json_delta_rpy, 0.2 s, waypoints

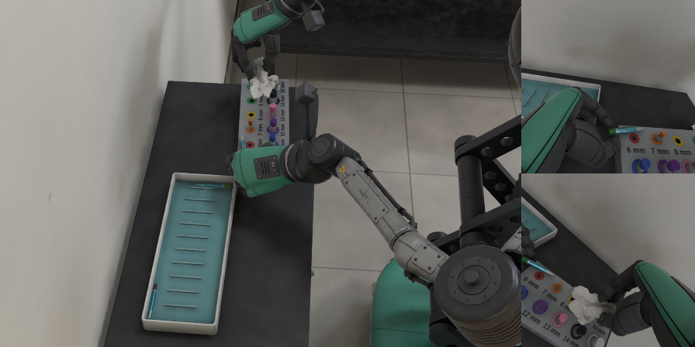R 525 -80 116, 1 1 -100, 98 19 1, 8, tips 12 29 126, 25 53 126, 7 51 128, -10 43 56, -22 41 51. L 519 74 50, 25 -66 -71, -92 -39 4, 10, tips 15 -29 124, 15 -64 125, 6 -44 67, -10 -41 61, -22 -40 54. Base. Camera 385 897 960, 9 -65 -75, -99 -13 0

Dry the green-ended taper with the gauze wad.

{"right": {"position": {"x": 0.1, "y": -0.1, "z": -0.1}, "grip": 0.00, "thumb": {"thumb_x": 4.6, "thumb_y": 20.3, "thumb_z": -5.4}, "index": {"index_x": -3.1, "index_y": -7.9, "index_z": -3.2}, "middle": {"middle_x": -1.3, "middle_y": -11.0, "middle_z": -6.0}, "ring": {"ring_x": -0.1, "ring_y": 0.2, "ring_z": 0.3}, "little": {"little_x": 0.4, "little_y": 0.1, "little_z": 0.1}}, "left": {"position": {"x": 0.2, "y": 0.0, "z": 0.6}, "grip": 0.15, "thumb": {"thumb_x": -0.7, "thumb_y": 4.5, "thumb_z": 0.9}, "index": {"index_x": -0.7, "index_y": -0.6, "index_z": -0.1}, "middle": {"middle_x": 0.0, "middle_y": 2.0, "middle_z": 5.0}, "ring": {"ring_x": 0.0, "ring_y": 1.0, "ring_z": 4.0}, "little": {"little_x": 0.3, "little_y": -0.2, "little_z": 2.5}}, "base": {"forward": 0.1, "left": 0.0, "turn_left": 0.0}}
